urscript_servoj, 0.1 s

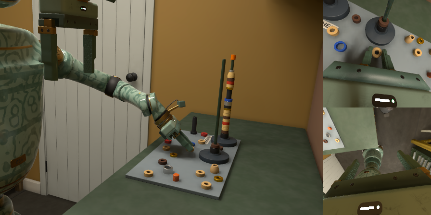R joints 139 37 -103 93 -101 125 -169, 462 -192 360, 0 0 -100, 0 -100 0, 110. L joints 55 56 -59 106 46 -75 -96, 602 333 48, 72 12 -68, 17 -99 0, 26. Torso joints 302. Base. Camera 764 -660 428, -26 94 -24, 96 28 6
servoj([2.4331, 0.6454, -1.8033, 1.6161, -1.7700, 2.1890, -2.9544]) # right
rq_move(0) # right
servoj([0.9516, 0.9774, -1.0299, 1.8498, 0.8014, -1.3050, -1.6672]) # left
rq_move(194) # left
set_torso([0.302])
set_base([0.000, 0.000, 0.0000])

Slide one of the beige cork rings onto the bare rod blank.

servoj([1.0411, 0.9943, -0.9969, 1.8877, 0.9456, -1.4122, -1.6890]) # left
rq_move(217) # left
